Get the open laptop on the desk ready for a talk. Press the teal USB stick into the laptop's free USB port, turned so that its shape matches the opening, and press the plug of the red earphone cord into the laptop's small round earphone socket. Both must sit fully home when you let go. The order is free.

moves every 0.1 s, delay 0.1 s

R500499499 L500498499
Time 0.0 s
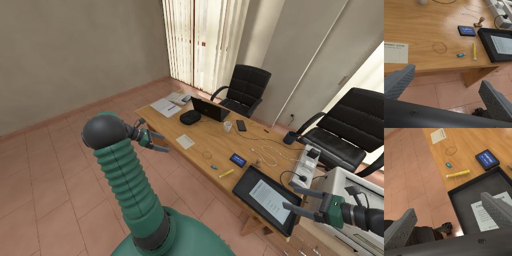C545 R604651300445565552579520558110e585565229 L460651372573566518538483409110e445559307 E543544

L500498499 B501502502
B504508508
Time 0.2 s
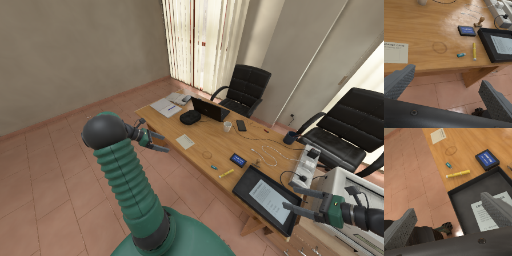C545 R604651301445565552579520558110e585565230 L460651372573566518538483409110e445559308 E543544

B507517517
B510525525
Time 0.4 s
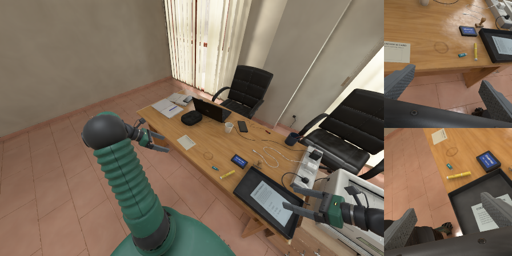C544 R603652302445565552579520558110e583565232 L460650373573566518538484409110e443559310 E543544

R495498504 B514532532
B517539540
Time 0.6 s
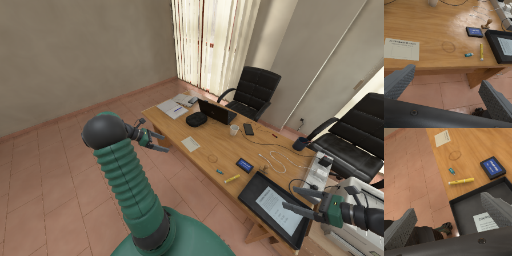C544 R603652302445565552579520558110e583565231 L459651373573566518538484409110e443560310 E543544

B519546546
B520551551
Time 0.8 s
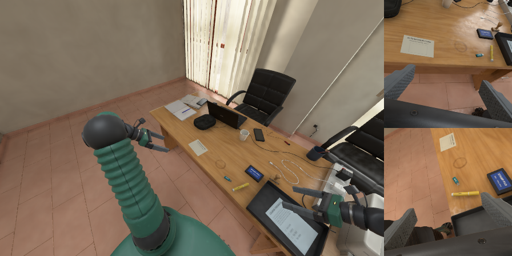C544 R603652301445565552579520558110e583565231 L459651373573566518538484409110e443560309 E543544

B522555556
B523559560
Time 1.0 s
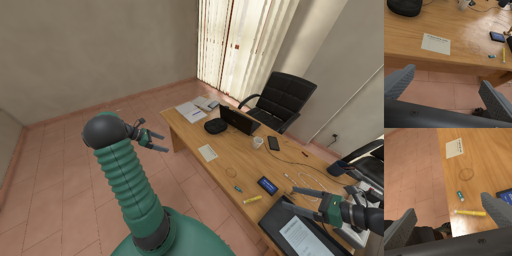C545 R603652301445565552579520558110e584565230 L459651373573566518538483409110e444560309 E543544

B524561562
B524562563
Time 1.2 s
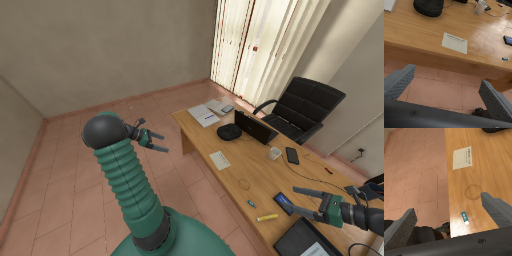C545 R603652301445565552579520558110e584565230 L460651372573566518538483409110e444560308 E543544

B524563563
B524562562
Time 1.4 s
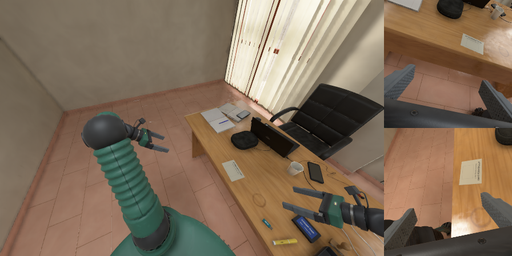C545 R603652300445565552579520558110e584565229 L460651372573566518538483409110e444559307 E543544

B524559560
B523556557
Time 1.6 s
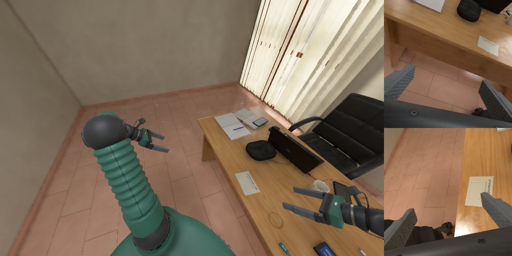C545 R604651300445566551579520558110e585565228 L460651372573566518538483409110e445559307 E543544

B521552552
B518546547
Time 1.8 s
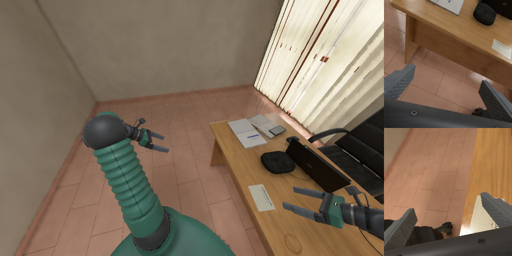C545 R604651300445566551579520558110e585565228 L460652371573566518538483409110e445559306 E543544

B516540541
B514533534
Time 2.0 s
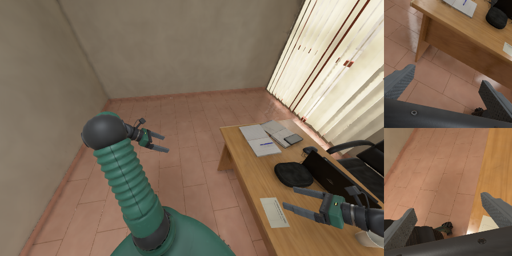C545 R604651300445566551579520558110e586565227 L461652371573566518537483409110e446559305 E543544

B511526526
B508518518
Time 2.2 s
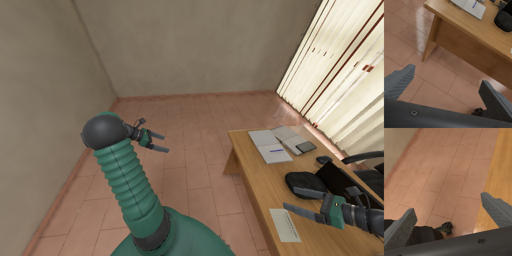C545 R605651299445566551579520558110e587565227 L461651371573566518538483409110e447559305 E543544

B504509510
hold
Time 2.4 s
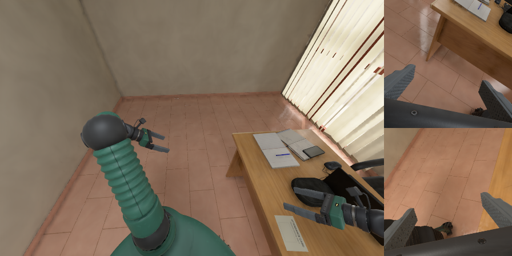C545 R605651299445566551579520558110e587565226 L461652370573566518537483409110e447559304 E543544

hold
hold
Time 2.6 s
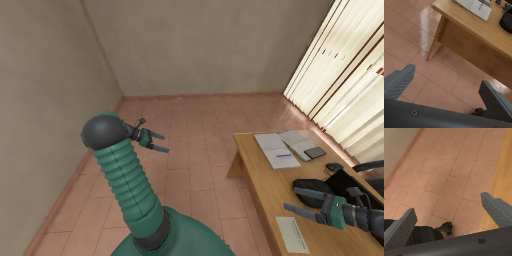C545 R605651299445566552579520558110e586565228 L461651371573566518538483409110e447559306 E543544

hold
hold
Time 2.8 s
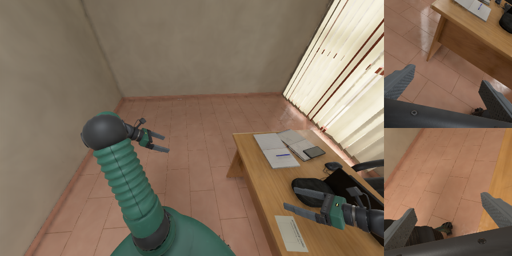C545 R604651300445565552579520558110e585565229 L460651372573566518538483409110e445559307 E543544

hold
hold
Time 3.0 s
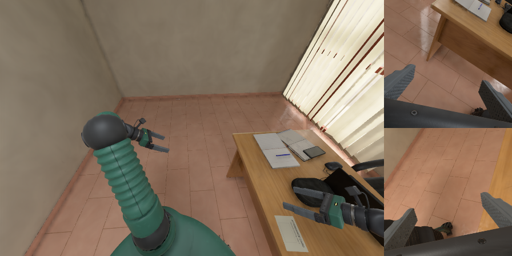C545 R604651300445566552579520558110e585565229 L460651372573566518538483409110e445559307 E543544

hold
hold
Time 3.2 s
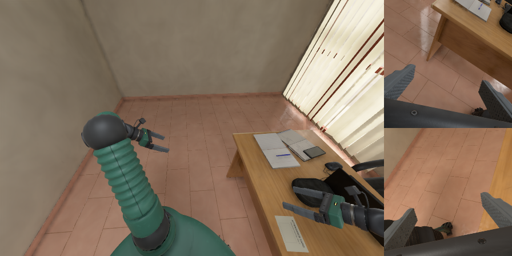C545 R604651300445566552579520558110e585565229 L460651372573566518538483409110e445559307 E543544

hold
hold
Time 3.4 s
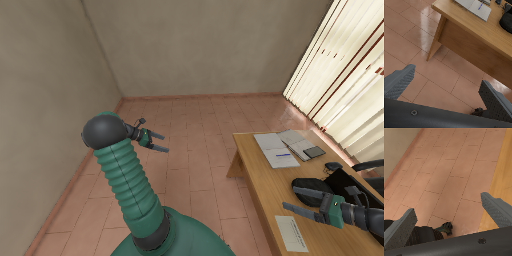C545 R604651300445566552579520558110e585565229 L460651372573566518538483409110e445559307 E543544

R500502499e500504501 L500502499e500504501
R500510499e500512501 L500509499e500511501
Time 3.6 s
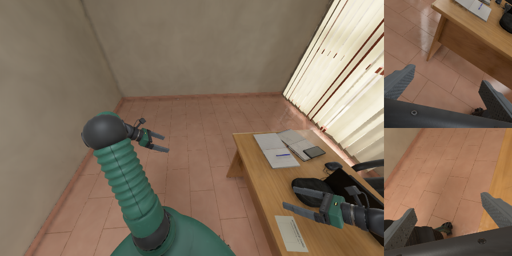C545 R604651300445566552579520558110e585565229 L460651372573566518538483409110e445559307 E543544

R500518499e501519500 L500517499e500519501
R500523499e502523500 L500523499e499523502
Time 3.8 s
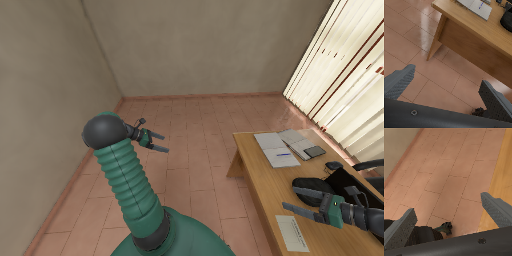C545 R604652301445566552579520558110e585566229 L460652372573566518538483409110e445560308 E543544

R500524498e502523501 L500524498e499523502
R500522498e501522501 L500522498e499522501
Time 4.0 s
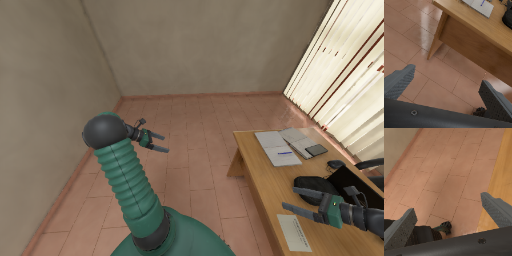C545 R604653300445566552579520558110e586566229 L460653372573566518538483409110e445560308 E543544

R500520498e500521501 L500520498e500521500
R500519499e500521500 L500518498e500521500
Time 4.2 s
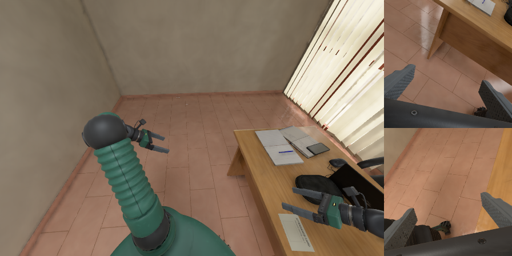C545 R604653300445566552579520558110e586565229 L460653372573566518538483409110e445559308 E543544

R500519499e500521500 L500518499e500521500
R500517498e499520500 L500516499e501520499
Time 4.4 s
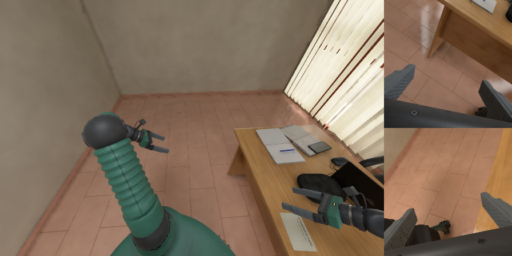C545 R604653301445566552579520558110e586566229 L460653372573566518538483409110e445560308 E543544

R500511498e498517499 L500511499e502518498
R500504499 L500504499
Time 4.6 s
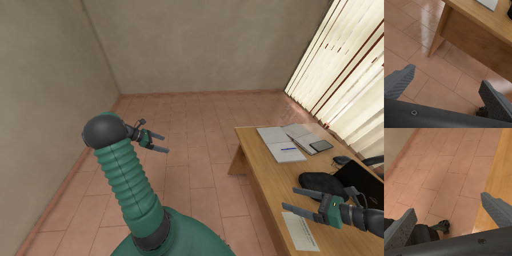C545 R604652300445566552579520558110e585565229 L460652372573566518538483409110e445559307 E543544

hold
hold
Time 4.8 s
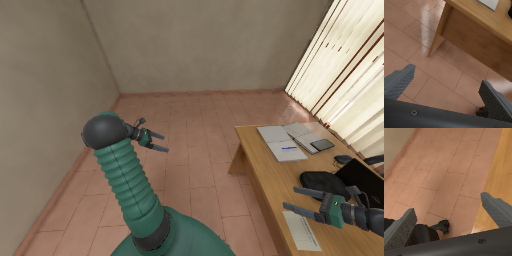C545 R604651300445566552579520558110e585565229 L460651372573566518538483409110e445559307 E543544

hold
hold
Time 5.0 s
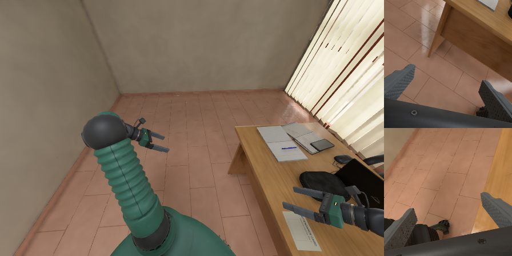C545 R604651301445566552579520558110e585565229 L460651372573566518538483409110e445559307 E543544

E498500
E485501
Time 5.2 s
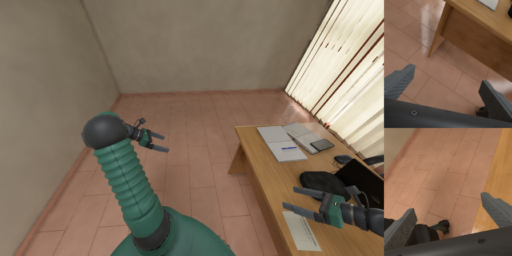C545 R604651301445566552579520558110e585565229 L460651372573566518538483409110e445559307 E543544

E463503
E434506
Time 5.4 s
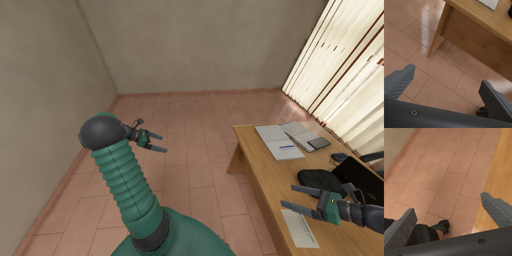C545 R599651307442566548575520563110e585565234 L452651370572566522543483411110e441559304 E539544

E405508
E379510
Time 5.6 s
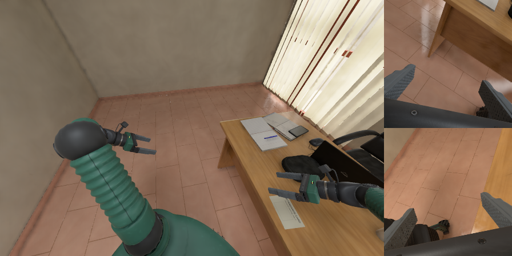C546 R584651324434566537562520576110e583565250 L427651359566566535559483421110e428559292 E529545

E359512
E345514
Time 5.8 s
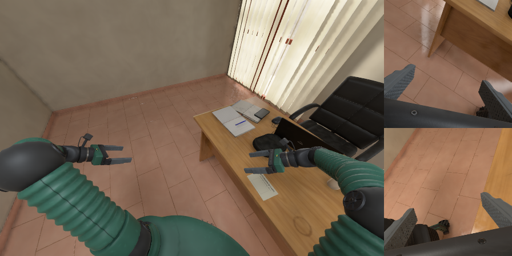C547 R553651345426566516537520591110e574565275 L393651332553566553579483442110e414559269 E511547

E338514
E339514
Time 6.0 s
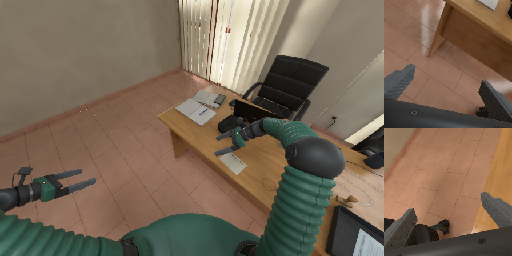C549 R521650356425566495512520597110e560564293 L371650300537566565592483465110e407558245 E496548

E347513
E361512
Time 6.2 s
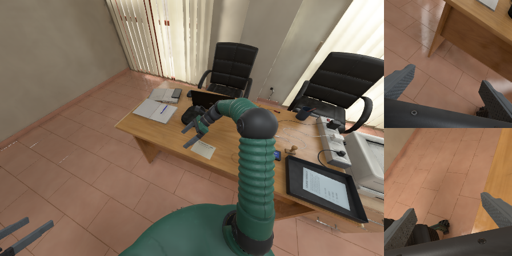C551 R466650353434566463469520593110e528563314 L354649239505566575598483508110e411558205 E471550

E382510
E409508
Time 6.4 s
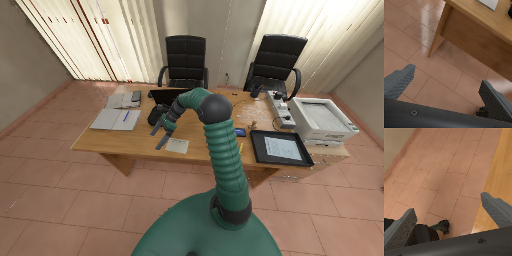C552 R433649339447566446444520580110e504563319 L358649198484566573592483535110e422557181 E454552

E439505
hold
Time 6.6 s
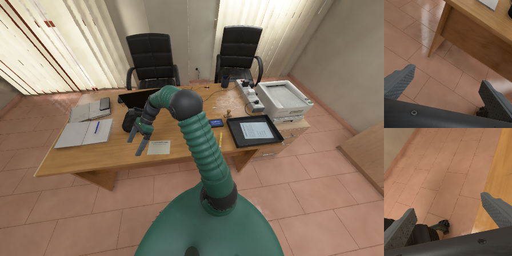C553 R417649327457566438431520570110e490563319 L366649175472566570585483550110e432557169 E445552

hold
hold
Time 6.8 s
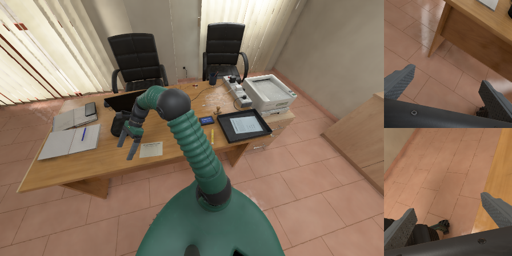C553 R413649324459566436428520567110e486563318 L369649169469566569583483554110e435557167 E442553

hold
hold
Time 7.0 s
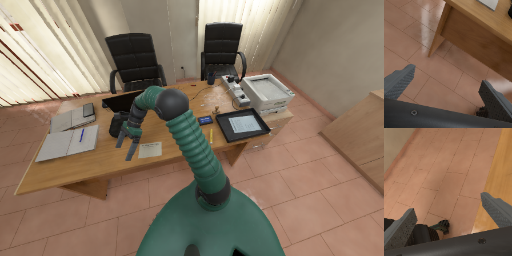C553 R412649323460566436428520566110e486563318 L369649169469566568583483554110e435557166 E442553

hold
hold
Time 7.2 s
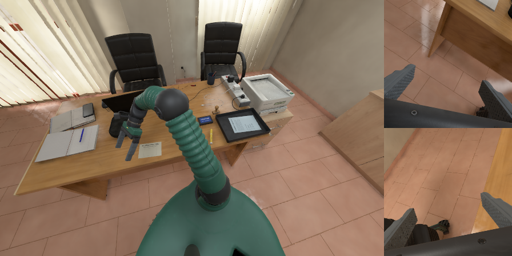C553 R412649323460566436428520566110e486563318 L369649169469566568583483554110e435557166 E442553

R496501507500506500465
R489504515500514499500
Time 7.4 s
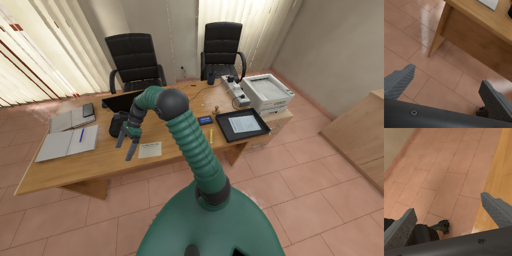C553 R412649324458566438430520569108e486563318 L369649169469566568583483554110e435557166 E442553

R484507522500521498500
R481509527500526497500
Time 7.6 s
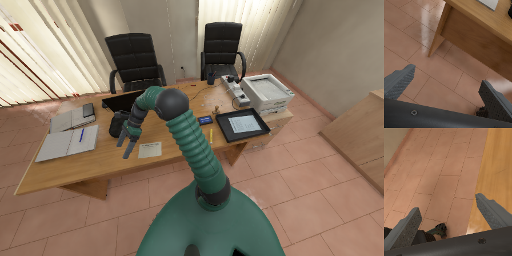C553 R408651329450566444441522578079e486563318 L369649169469566568583483554110e435557166 E442553

R480511533499529497500
R482511537499531497500
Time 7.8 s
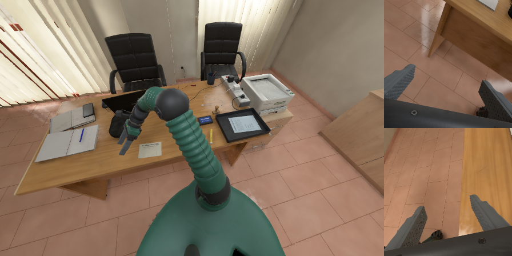C553 R403654335441567455460524588075e486563318 L369649169469566568583483554110e435557166 E442553

R487512539499532497500
R493512540499533496500
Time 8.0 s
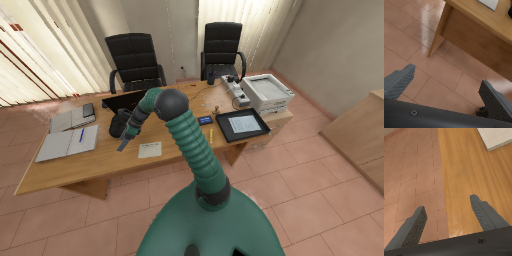C553 R400657343434569469481526595075e486562318 L369649169469566568582483554110e435557166 E442553

R499512541498533496500 L502498500
R504512541498532496500
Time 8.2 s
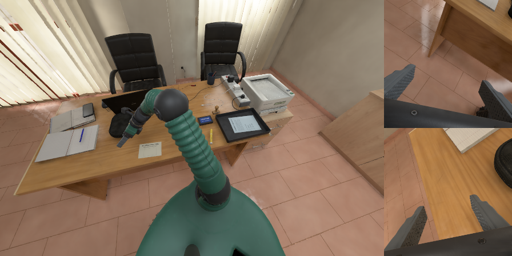C553 R399660352431570484505528596075e486562317 L369649169469566568583483554110e435557166 E442553

R510513541498532496500
R515513540498532496500
